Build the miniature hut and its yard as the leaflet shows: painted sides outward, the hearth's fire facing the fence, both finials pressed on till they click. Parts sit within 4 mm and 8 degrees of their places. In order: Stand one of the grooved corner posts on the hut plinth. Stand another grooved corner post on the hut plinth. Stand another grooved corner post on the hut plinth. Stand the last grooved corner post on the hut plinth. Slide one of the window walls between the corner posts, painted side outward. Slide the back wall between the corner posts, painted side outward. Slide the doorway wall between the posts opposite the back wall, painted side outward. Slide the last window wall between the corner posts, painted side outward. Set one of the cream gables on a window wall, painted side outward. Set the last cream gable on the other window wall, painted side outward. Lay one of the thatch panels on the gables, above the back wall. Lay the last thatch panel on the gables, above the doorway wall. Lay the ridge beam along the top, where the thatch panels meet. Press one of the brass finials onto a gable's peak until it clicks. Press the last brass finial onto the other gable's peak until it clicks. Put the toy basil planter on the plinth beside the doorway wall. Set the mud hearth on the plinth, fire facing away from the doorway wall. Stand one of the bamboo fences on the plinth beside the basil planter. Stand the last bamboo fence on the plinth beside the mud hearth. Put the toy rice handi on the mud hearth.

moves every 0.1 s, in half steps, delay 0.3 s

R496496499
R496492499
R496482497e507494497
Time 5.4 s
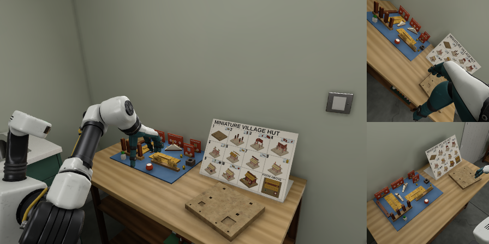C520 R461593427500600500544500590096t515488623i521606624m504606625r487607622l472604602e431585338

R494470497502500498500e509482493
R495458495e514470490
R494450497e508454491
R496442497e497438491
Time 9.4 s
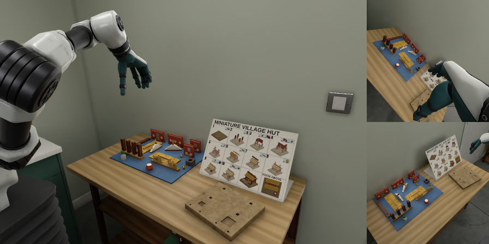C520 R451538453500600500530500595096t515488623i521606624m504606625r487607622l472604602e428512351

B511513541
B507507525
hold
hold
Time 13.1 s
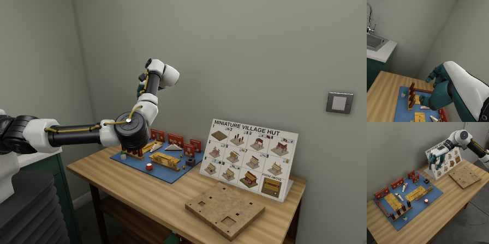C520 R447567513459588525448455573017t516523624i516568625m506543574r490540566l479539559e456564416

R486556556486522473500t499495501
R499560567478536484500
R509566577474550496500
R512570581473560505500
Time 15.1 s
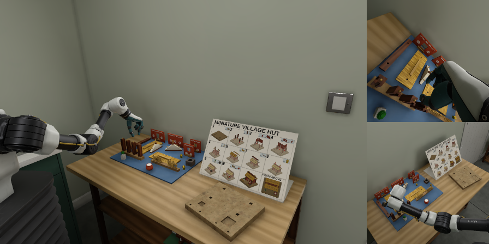C520 R419630571510598483561507579018t515524624i515569626m506543575r490540566l479539560e381606487

hold
hold
hold
hold
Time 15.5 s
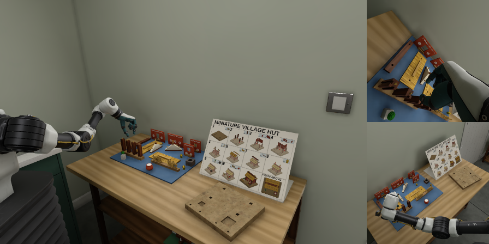C520 R412630574520596479564503577018t515524624i515569626m506543575r490540566l479539560e373603489

R496496497
R495494495
hold
hold
hold
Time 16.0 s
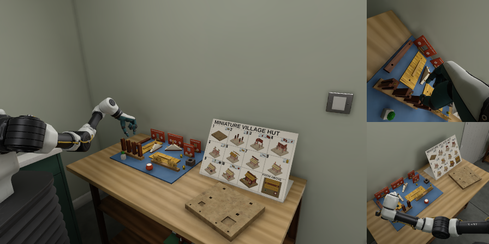C520 R413630574520596479564503577018t515524624i515569626m506543575r490540566l479539560e373603489

R489494496495496491500
R479494492491494482500
R467500490484492473500
R467506490483492471500
R475514494487494480500
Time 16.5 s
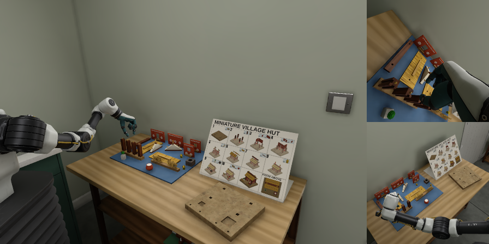C520 R412630573522595479563503577018t515524624i515569626m506543575r490540566l479539560e372604489

R487516496494498489500
R497510495
hold
hold
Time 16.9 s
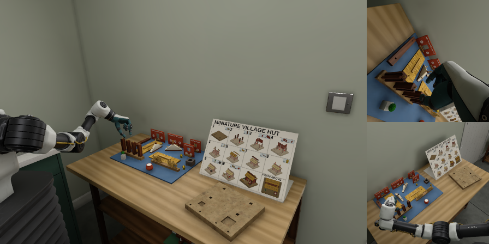C520 R407631572539588471560500580018t515524624i515569626m506543575r490540566l479539560e366604488

hold
R496510499
R494524501
R494536501
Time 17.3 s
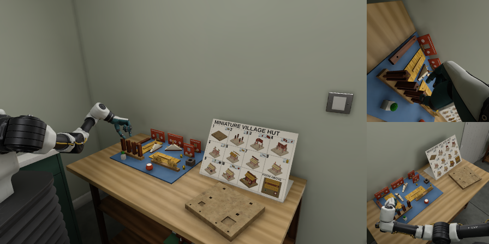C520 R407633571540587470560500580018t515524624i515569626m506543575r490540566l479539560e365604488

R494538501500498500500
R496534499
R498524498
R498510498
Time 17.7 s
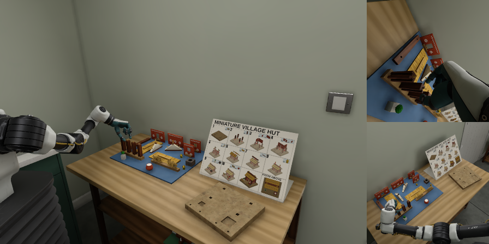C520 R406638572540587470560500580018t515524624i515569626m506543575r490540566l479539560e365605488

hold
hold
R498496498
hold
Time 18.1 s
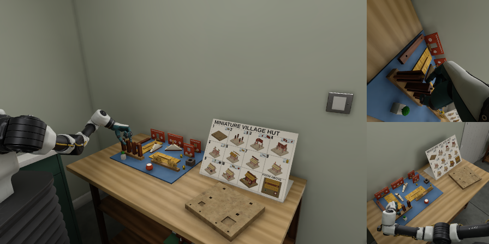C520 R406643572540587470559500581018t515524624i515569626m506543575r490540566l479539560e365606487

Rt500506500i500494500
hold
Ri500494500
Rt500504500i500493500
Rt500504500i501494500
Rt500501500
Rt501504499i501495498m500500499r500500499l500500499
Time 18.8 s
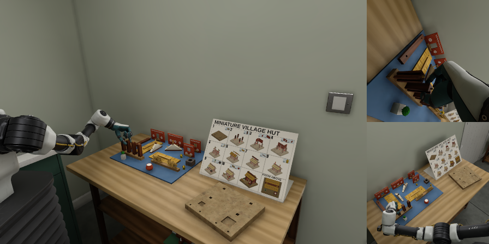C520 R406643572540587470559500581010t515529624i515564626m506543575r490540566l479539560e365606487

Rt501507498i501492497m500500497r500500497l500500497
Rl501500497
Rt501510498i501492498m500500497r500500497
Rt500509498m500500497r500500497l501501497
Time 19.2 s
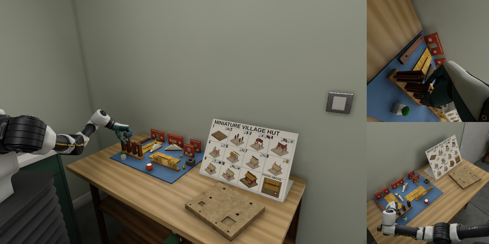C520 R406643572540587470559500581008t515529625i516561626m506543575r490540566l479539560e365606487

Rm500500497r500500497
Rt501508498m500500497r500500497
R498494498m500500497r500500497l500500498
R498478498
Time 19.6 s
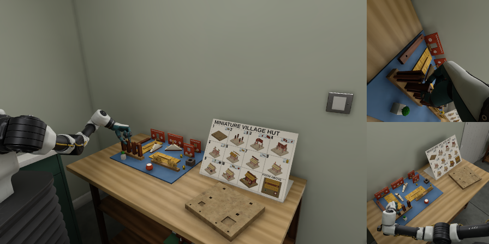C520 R406643572540587470559500581007t515531625i515561626m507544570r490540562l479540556e365606487

R498460498m500500497r500501498l500501498
R496430499
R498410498
R503398494m500501498r499501499
R513400486500502500500
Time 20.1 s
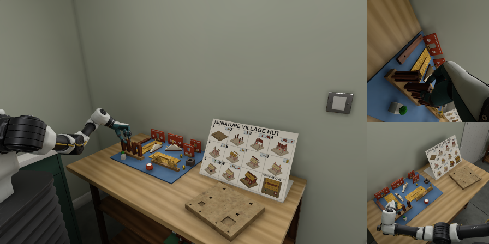C520 R406640572540587470559500581007t515531625i515561626m507544567r490540559l479540553e365606487

R534416469500504500500
R557432453500506500500
R578458438500506500500
R587472432500506500500
